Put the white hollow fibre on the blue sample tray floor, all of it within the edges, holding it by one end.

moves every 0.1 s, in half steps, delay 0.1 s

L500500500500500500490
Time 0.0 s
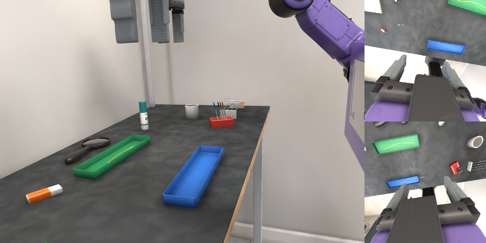C516 R493502446500600500536500593094e571477449 L485501360500600500536500593094e552463311

L502504506500504500500
L505510515500512500491
L510520530500522500500e484510495
L515530546500534500490e468520485
L518540553500542500500e453532480
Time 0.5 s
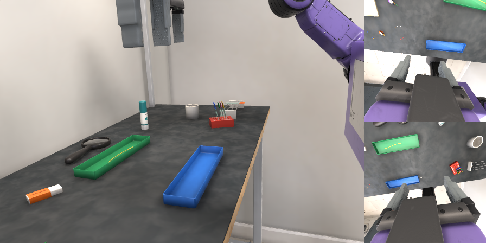C516 R493502446500600500536500593094e571477449 L486504363500600500544500590064e551463311

L519546557500546500490e448536481
L518550555500546500500e453532490
L518550553500546500491
L519554551500546500500
L518556549502546499490
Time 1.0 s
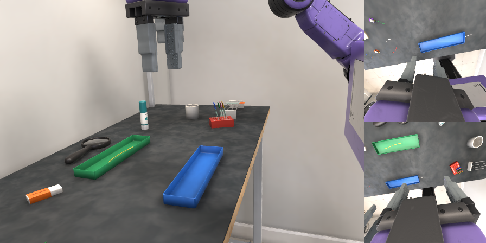C516 R493502446500600500536500593094e571477449 L490514375500600499572501570046e541470309

L516560547502546499500
L514562544502548499490
L513566540500548500500
L514566535500548500490e464530506
L513568532500546500500e462534506
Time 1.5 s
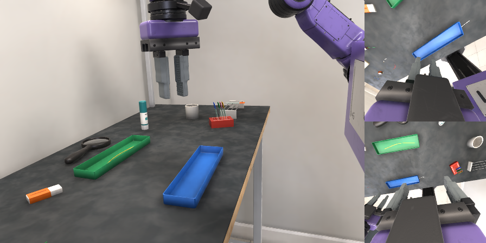C516 R493502446500600500536500593094e571477449 L494528385500600499592500540016e534474311

L510570530502546499500
L509572527502546499500
L508574523502546499500
L506574519500546500500
L505576515501546502500
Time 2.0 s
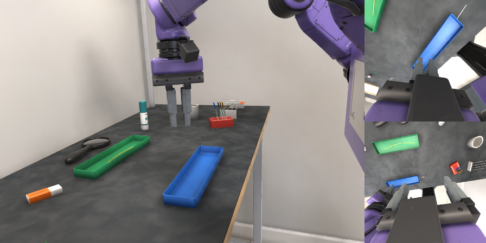C516 R493502446500600500536500593094e571477449 L496544391500600500600500505016e527481313

L504574511501546502500e468542500
L504572507502544499500
L502560506502538499500
L501548502500528500500
L501528502500518500500
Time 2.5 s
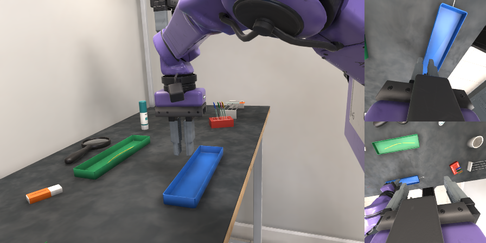C516 R493502446500600500536500593094e571477449 L496559393500600500596500472016e520490314

hold
hold
hold
L500512500
L500524500
L500532500
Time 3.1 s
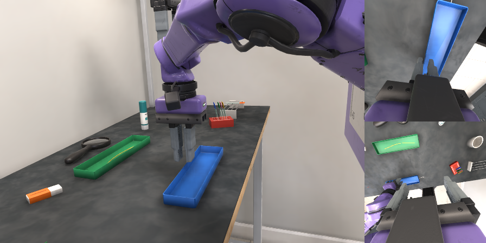C516 R493502446500600500536500593094e571477449 L497562393500600500594500467016e519492314

L502530499
L500520500
hold
hold
L500500500501500502496
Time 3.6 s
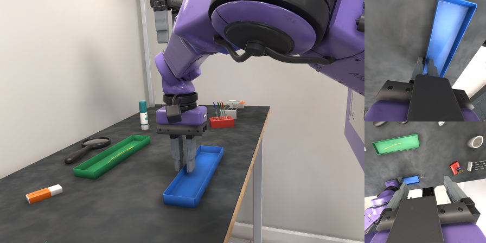C516 R493502446500600500536500593094e571477449 L497568393500600500594500467016e518493314

hold
L500500500500500500497
hold
L500500500500500500497
hold
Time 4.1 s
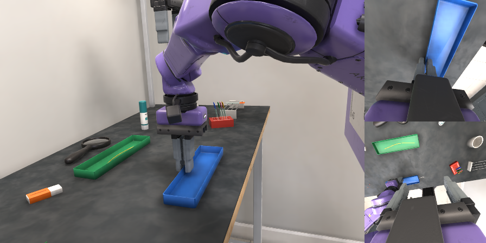C516 R493502446500600500536500593094e571477449 L497568393500600500594500467009e518493314

L502498499500500500497
L504488499e500502494
L509478495500504500500
L520478491500510500500
L533484485500518500500
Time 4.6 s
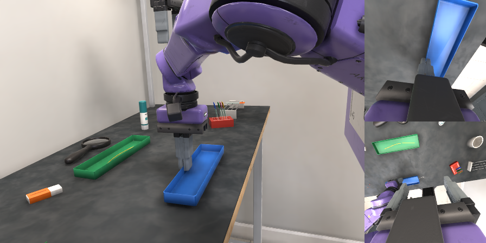C516 R493502446500600500536500593094e571477449 L497566393500600500594500467000e518493313

L542498482500522500500
L541508482500522500500
L530518488500516500500
L516522492
hold
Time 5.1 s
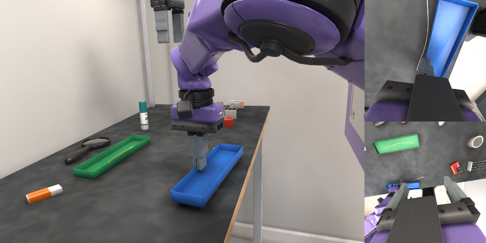C516 R493502446500600500536500593094e571477449 L504566389499600500589501454000e519493308

L502508499499500498500
L500502500
hold
hold
L500500500500500500516
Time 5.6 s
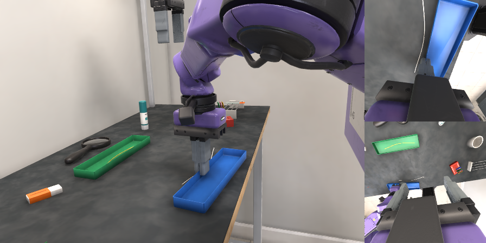C516 R493502446500600500536500593094e571477449 L505568389500600500588500453000e519494308

hold
hold
hold
L501490502
L501472502
L506458519500498500500e504482513
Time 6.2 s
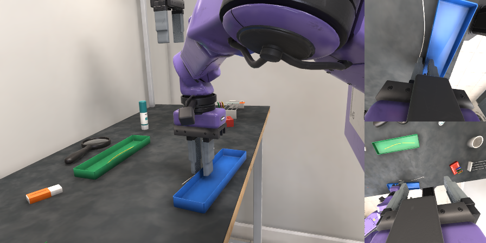C516 R493502446500600500536500593094e571477449 L505568389500600500588500453016e519494308

L513452546500494500500e502474539
L521458575500490500500e498468570
L526472597500482500500e497468592
L529490606500478500500e496474604
L530502610500476500500e500482609
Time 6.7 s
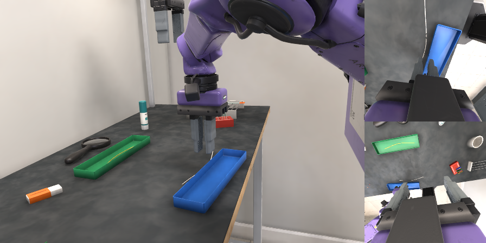C516 R493502446500600500536500593094e571477449 L508559400500600500591500458016e520488318

L529508606500478500500e503490606
L528514604503480501500e507498603
L525518589503484501500e507504586
L517522566503488501500
L511520539502492499500
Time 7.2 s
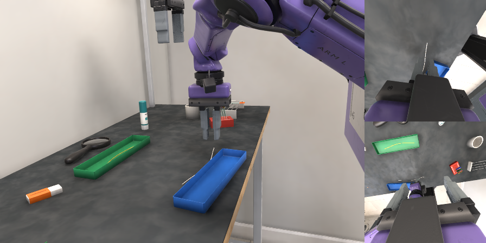C516 R493502446500600500536500593094e571477449 L515561423500600499596500473016e521486342

hold
hold
hold
hold
hold
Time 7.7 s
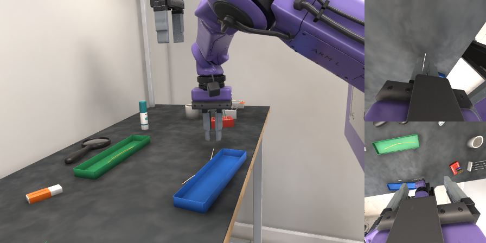C516 R493502446500600500536500593094e571477449 L516563428500600500597500476016e521487347

L500514500
L497528499
L497536499500498500500
L498532501
L500526500
L502518499
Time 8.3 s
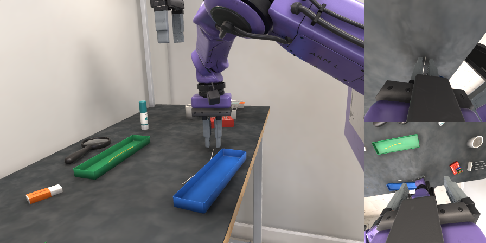C516 R493502446500600500536500593094e571477449 L516568428500600500597500477016e520489347

L502510499
L500504500
hold
hold
L500504500500500500496
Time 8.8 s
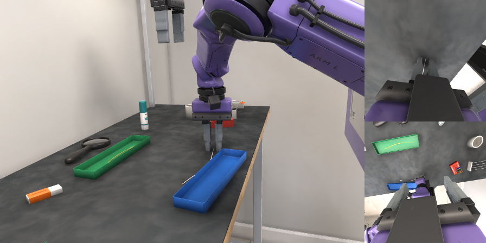C516 R493502446500600500536500593094e571477449 L516570428500600500597500477017e520489348

hold
L500504500500500500497
hold
L500504500500500500497
hold
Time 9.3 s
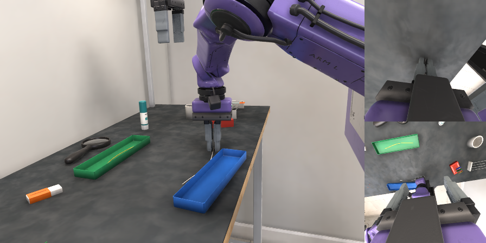C516 R493502446500600500536500593094e571477449 L516570428500600500597500477002e520489348

L498504501500500500497
hold
L498492501
L498474501e502494493
L499442498e508482487
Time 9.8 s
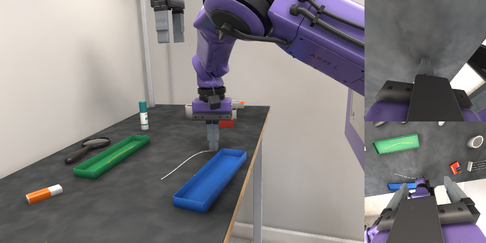C516 R493502446500600500536500593094e571477449 L516570428500600500597500477000e520489348

L500410494e517468480
L498388488500502500500e523458475
L496376482500504500500e526456470
L497374472500508500500e526458464
L497378459500512500500e525462454
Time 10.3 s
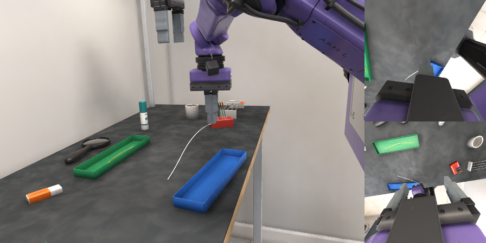C516 R493502446500600500536500593094e571477449 L515549425500600500597500476000e523483343

L501390439498516501500e522468438
L506408416497520499500
L510436398497524499500
L516468387499526498500
L516496402499524498500
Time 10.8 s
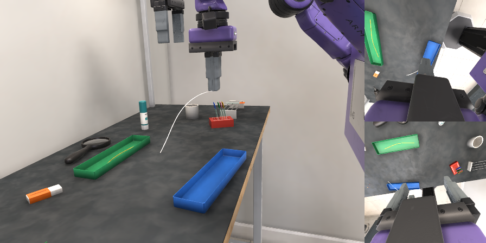C516 R493502446500600500536500593094e571477449 L516528409500600500593501463000e528476328

L514512428497520499500
L510516459497514499500
hold
L501504496498504501500
hold
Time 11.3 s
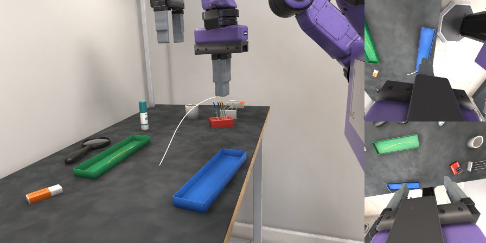C516 R493502446500600500536500593094e571477449 L518530397500600500588500452000e529478314

hold
hold
hold
hold
hold
L502500499
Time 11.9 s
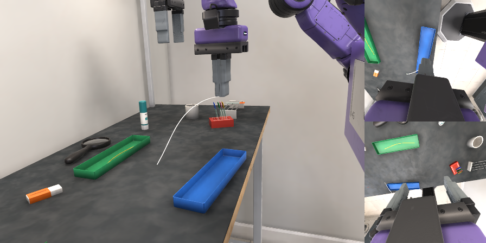C516 R493502446500600500536500593094e571477449 L518530397500600500587500451000e529478314

hold
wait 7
L501510502500494500500e494508500
L501520504500486500500
L503530508500476500500
L504532511500466500500
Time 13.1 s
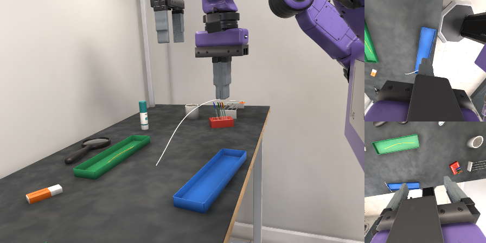C516 R493502446500600500536500593094e571477449 L518532397500600500590500456000e528479314

L506530513500460500500
L506532513500458500500
L506542511500464500500
L506558511500472500500e489508512
L506570513502478499500
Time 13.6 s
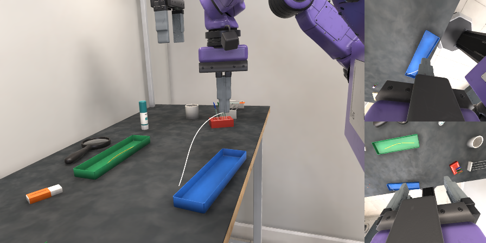C516 R493502446500600500536500593094e571477449 L519540400500600499598500483000e529477317

R500500500 L510578518502482499500
L513582521500484500500
L513580521500484500500
L512574517500486500500e480516530
L508564512503490501500e482518521
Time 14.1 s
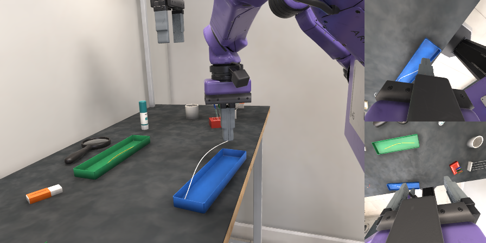C516 R493502446500600500536500593094e571477449 L522557404500600499600500497000e525480323

L504556507e482518516
L504546505e487514513
L501536504500498500500e489512512
L503528501
L500516500
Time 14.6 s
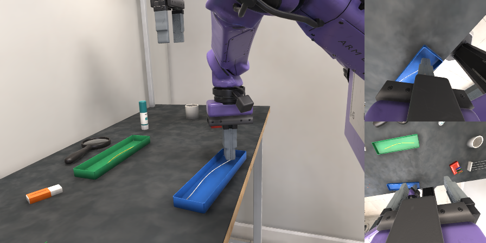C516 R493502446500600500536500593094e571477449 L523568405500600500600500500000e522483327

hold
hold
hold
L500500500500500500512
hold
hold
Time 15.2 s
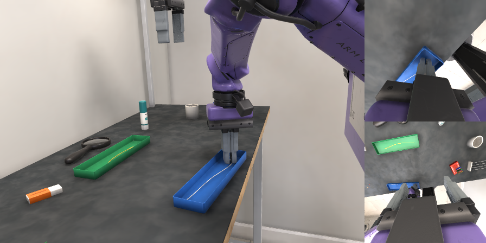C516 R493502446500600500536500593094e571477449 L522570405500600500600500501012e521484327

hold
L502496499
L503482501
L502464499
L501438497
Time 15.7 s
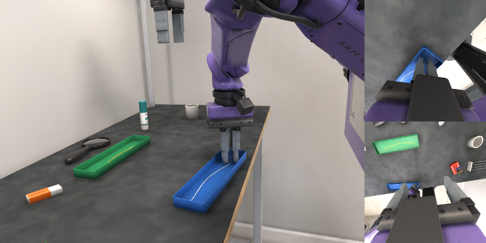C516 R493502446500600500536500593094e571477449 L523568405500600500600500501012e521484327

L506418494500500500540e523474475
L514410485500500500540
L519416475500500500540
L522438472500500500540
L521458474500500500534
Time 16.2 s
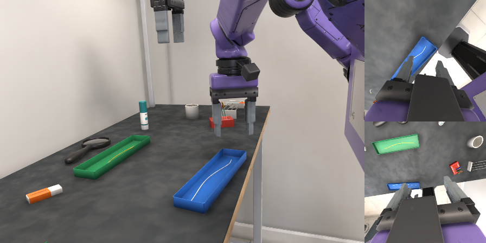C516 R493502446500600500536500593094e571477449 L525551402500600500600500501074e527478321

L513480483
L506492492
hold
hold
hold
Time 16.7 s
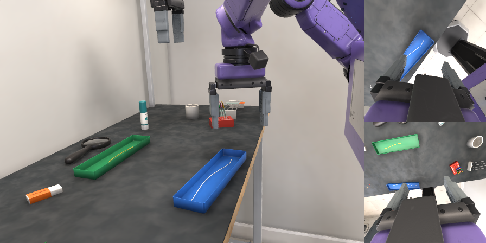C516 R493502446500600500536500593094e571477449 L527547400500600500600500501094e530476317

hold
hold
hold
hold
hold
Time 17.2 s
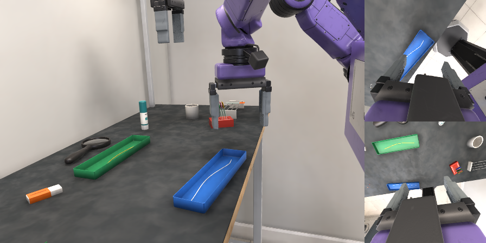C516 R493502446500600500536500593094e571477449 L527547400500600500600500501094e530476317

done
